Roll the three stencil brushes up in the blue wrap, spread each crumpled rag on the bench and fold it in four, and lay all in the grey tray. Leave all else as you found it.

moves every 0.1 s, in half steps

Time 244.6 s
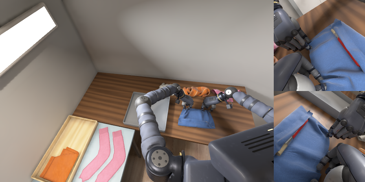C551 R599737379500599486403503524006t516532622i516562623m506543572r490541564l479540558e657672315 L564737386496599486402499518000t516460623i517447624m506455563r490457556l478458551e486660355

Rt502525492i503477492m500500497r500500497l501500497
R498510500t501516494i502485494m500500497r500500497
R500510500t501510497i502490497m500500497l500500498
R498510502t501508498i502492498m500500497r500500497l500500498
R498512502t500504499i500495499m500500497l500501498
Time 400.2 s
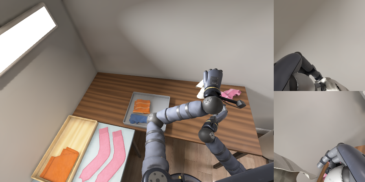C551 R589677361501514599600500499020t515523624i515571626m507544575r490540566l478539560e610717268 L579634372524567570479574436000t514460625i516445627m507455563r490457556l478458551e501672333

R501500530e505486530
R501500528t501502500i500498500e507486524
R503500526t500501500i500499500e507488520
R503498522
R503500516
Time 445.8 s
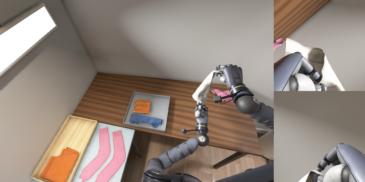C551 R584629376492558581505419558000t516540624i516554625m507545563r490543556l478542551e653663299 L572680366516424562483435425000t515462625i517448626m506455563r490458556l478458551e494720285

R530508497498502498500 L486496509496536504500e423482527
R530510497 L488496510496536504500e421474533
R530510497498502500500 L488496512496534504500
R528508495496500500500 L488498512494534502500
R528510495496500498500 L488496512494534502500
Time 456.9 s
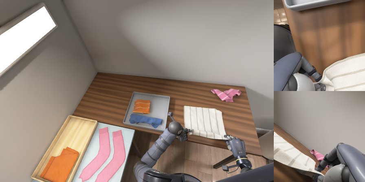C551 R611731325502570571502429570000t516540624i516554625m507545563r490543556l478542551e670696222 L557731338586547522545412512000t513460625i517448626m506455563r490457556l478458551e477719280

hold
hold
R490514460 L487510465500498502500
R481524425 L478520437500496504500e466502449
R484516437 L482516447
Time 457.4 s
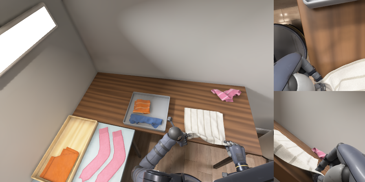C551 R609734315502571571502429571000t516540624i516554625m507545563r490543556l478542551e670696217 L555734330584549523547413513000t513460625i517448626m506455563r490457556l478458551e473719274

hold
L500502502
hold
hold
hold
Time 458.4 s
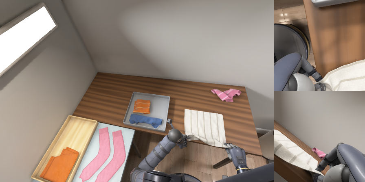C551 R608734314502571571502429571000t516540624i516554625m507545563r490543556l478542551e670695216 L554734329584548523547412513000t513460625i517448626m506455563r490457556l478458551e472719272

R500498500t503525488i505475488m500500501r500500501l500500501 L500498500t506471486i506529485m500500501r500501501l500500501
R500496500t501513494i502487494m500500502r500499502l501499503 Lt504483493i503517492m500501505r500502503l501501503
R500494500t500497500i500502500m500500506r500499505l501498507 L500496500t503501499i500498499m500501509r500501505l501502507
R498496498t499493501i499506501m500499506r500498505l500498504 L498494500t502502500i499496500m500499507r500502506l500502504
R498496496t499487501i498512501 L496494498t501511500i496487499m500500506
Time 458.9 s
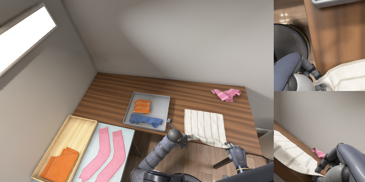C551 R608733314502571571502429571000t515536624i516558625m507544569r490541561l478539556e670695216 L554733329584548523547413513000t515461624i517445625m506455571r490459562l478461556e472719273

R498498494t500492501i499507501m500500503r500500502l500500502 L494494496t502507500i498492499m500501504r500500502l500500502
R498500492t500492500i499508500r500500502l500500503 L490496494t500511500i498489500m500500502r500500502
R496502488i500504500m499500502r500500502l501500502 L486498491t500506500i499495500m500500501r500500502
R497502486t500497500m499500502r500500502l501500502 L484500489r500500502l501500502
R497502486m500500502r500500502 L484500487500498498500i500499500r500500502
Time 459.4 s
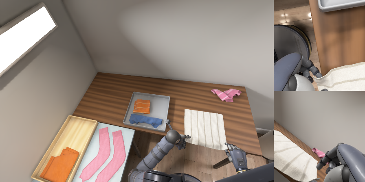C551 R608733311502571571502429571014t515526624i515567625m506544572r490541564l479539559e670694214 L551732327584548523547412513013t515473624i515434625m506456574r490459565l479461559e469719271

R497502480m500500502 L481498483500496498500
R495504474r500499501 L475498479500496498500
R495504474r500499501 L475500477500496498500
R495504478m500499501 L477500479502496496500i500499500e484498459
R497504482 L483500483504498498500e496502458
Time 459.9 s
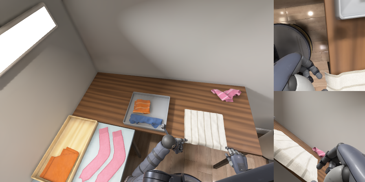C551 R606734305502571571502429571015t515526624i515568626m506544574r490540566l479539560e670693211 L545732321585546527544411514013t515473624i515433625m506456574r490459566l479461559e464718262

R499502486 L489498486506502500500e501502460
R498502490 L492498488514508503500e497500464
R498502494 L494498490524514505500e485494471
R498500496 L494498490528518507500e473488481
R498500496 L494496490528520509500e468482487
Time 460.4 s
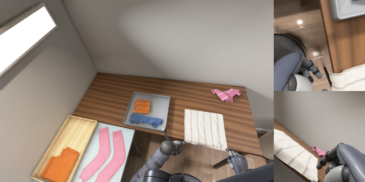C551 R606735303502571571502429571014t515526624i515568626m506543574r490540566l479539560e670693210 L543731318586545526548413493014t515473624i515433625m506456574r490459566l479461559e461717254

L494496492528520509500
R500500496 L494496492528520507500
R500500496 L496496492528520507500
R498500496 L496494492528520507500
L496494492528518507500
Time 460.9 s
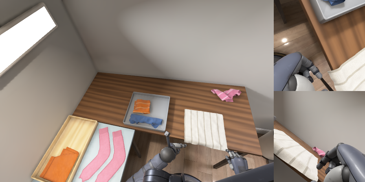C551 R606735302502571571502429571014t515526624i515568626m506543574r490540566l479539560e670692209 L542730316586545522550421465014t515473624i515433625m506456574r490459566l479461559e452711251

R500500498 L496494494528518507500
R500500498 L496494494528520509500
R500500498 L496494494528520509500
R498500498 L498494496528518507500e470476497
L498496496528518507500
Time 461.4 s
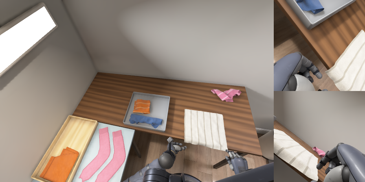C551 R606735301502571571502429571014t515526624i515568626m506543574r490540566l479539560e670692209 L541729314586547518546439436014t515473624i515433625m506456574r490459566l479461559e445706248

R500500498 L498496496528520507500
R500500498 L498494496526520507500
R500500498 L498496496526520507500
R500500498 L498496498528520507500
R500500498 L500498498528518507500
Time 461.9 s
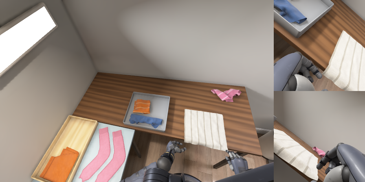C551 R606735301502571571502429571014t515526624i515568626m506543574r490540566l479539560e670692209 L541728313586549514536461415014t515473624i515433625m506456574r490459566l479461559e438699248

L500498500528518509500
R500500498 L500498500528516513500
L500498500525512517500
R498500498 L502498498525510519500e506504500
R498500498500502500500 L504498498525508521500
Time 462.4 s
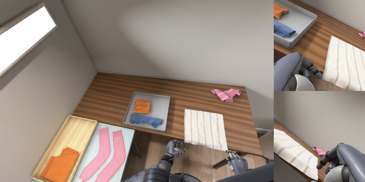C551 R605735300502571571502429571014t515526624i515568626m506543574r490540566l479539560e670692209 L541727313580558516528488405014t515473624i515433625m506456574r490459566l479461559e437698247

L504498500525508523500
L504500498523508523500
R500500498 L504502498523508523500
L506502498525508523500
L506502498525510523500
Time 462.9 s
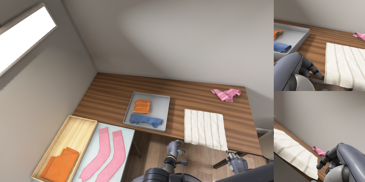C551 R605735300502571571502429571014t515526624i515568626m506543574r490540566l479539560e669692208 L542728313567570525520515403014t515473624i515433625m506456574r490459566l479461559e440701245

R500500500500502500500 L506502496525510523500
L506502498525508523500e508508498
R498500498 L506504496525508521500
L506506498523508521500
L506506496523508523500
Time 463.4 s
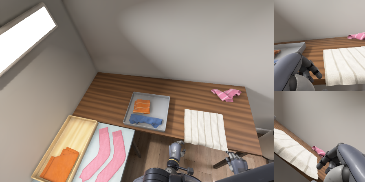C551 R605735300503571571503429571014t515526624i515568626m506543574r490540566l479539560e669693208 L543729313554576537507539408014t515473624i515433625m506456574r490459566l479461559e443703244

L508504496525508523500
R500500498500502500500 L508506498525510523500
L508508498525510523500
L508508498525508521500
L508508496523508521500e506506504
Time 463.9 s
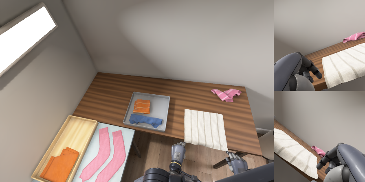C551 R605735299504571571504429571014t515526624i515568626m506543574r490540566l479539560e669693208 L545731313542576550489559420014t515473624i515433625m506456574r490459566l479461559e445705242

L508510498523508523500
R500502500500502500500 L508510500525508523500
L510510498523510521500
L508508498519508517500
L506506498514504513500
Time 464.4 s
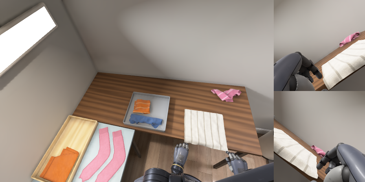C551 R605735299504571571504429570014t515526624i515568626m506543574r490540566l479539560e668694208 L546733313531571563472570435014t515473624i515433625m506456574r490459566l479461559e447706243

L502502500508502508500
L500500500
hold
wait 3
R500500502 L500500502
hold
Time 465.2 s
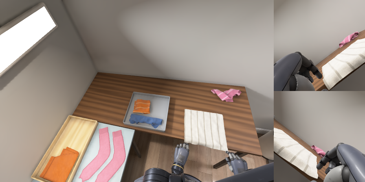C551 R605735299504571571504429571014t515526624i515568626m506543574r490540566l479539560e668694208 L546734313530571564469571436014t515473624i515433625m506456574r490459566l479461559e447707244

hold
hold
R504502504 L504506508t500501500
R506504510t500499500i500501500 L507510516500498500500i500499500
R507508516 L509514524500496500500
R509510520 L509516526500496500500t500501500
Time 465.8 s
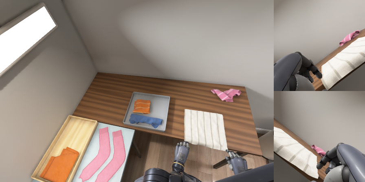C551 R607736302504571571504429570015t515525624i515568626m506543574r490540566l479539560e668694209 L548736317529571564471571436015t515474624i515432625m506456574r490459566l479461559e450709245

R509510520e503504516 L509516526500496500500
R507510520 L509514524
R505510518 L507512520
R503510518 L505510518
R503508514 L506508512
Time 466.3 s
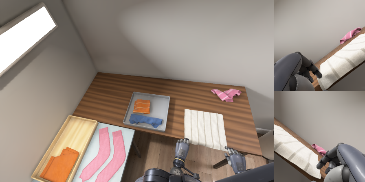C551 R608739307504571571504429570016t515525624i515568626m506543574r490540566l479539560e668696212 L550739323528571565471571435015t515475624i515432625m506456574r490459566l479461559e454712247

R502508510 L504506508
R502508506 L502508504
R500510502 L500510502
R500508500 L500508502
R500504500 L500504502
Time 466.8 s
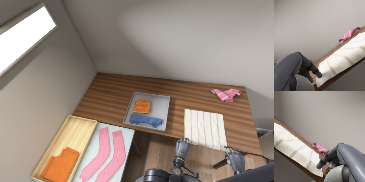C551 R608741308504570571504429570016t515525624i515569626m506543574r490540566l479539560e667697213 L550741324528571565471571435016t515475624i515431625m506456574r490459566l479461559e455713248

R502502504 L502502506
R502502508 L504502510
R502502510 L503502514
R502502508t501504500i500495500 L503502514t500497500i500503500
R502498506496500500500t501506499i501493499m500500499 L502498512496500502500t500496499
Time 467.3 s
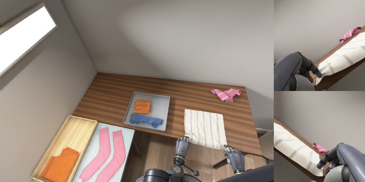C551 R609741310504571571504429570014t515527624i515569626m506543574r490540566l479539560e667697213 L551741326528571565472571435015t515473624i515431625m506456574r490459566l479461559e456714249

R502496508492500500500t500503500i500496500m500501500 L502494510490500504500t501488497i501511497m500500497r500500498l500500498
R502494508488500502500t500504500i500493499 L502492508480498509500t500497500i500505500m500501500r500501500l500501500
R502492508484500501500t500506499i500492498m500500499r500500499l500500499 L502492506471498513500t500498500i500504499m500501500e503502534
R502490508476500501500t500501500i500496500m500500501r499500500l500499500 L504492504467500515500t501491498i502512497m500500498r500500498l500500499
R500492508470500503500t500502499i501496499m500499500 L504494506469502513500t500502501i500501500m500500501r500500501l500500501
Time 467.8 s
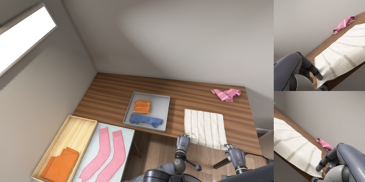C551 R609739311504581559505441581005t515533624i515562625m506543574r490540566l479539559e669696215 L551739328520585548466552422001t516464622i516440624m507457572r490460564l479461558e456714256

R500496504478500501500t501513496i502486496m500500498r500500498l500500498 L502496502480502509500t500493498i501509498m500499500r500499499l500499499
Rt503525490i505475489m500500497r500500497l501500497 Lt500497499i500505499m500500499r500499498l500499498
Rt503525489i505475488m500500497 Lt501495499i501506499m500500497r500500497l501499498
Rt502516493i504480491m500500497r500500497l501501497 Lt500499500i500502500m500500497r500500498l501500498
Rt501512495i503482492m500500497r500500497
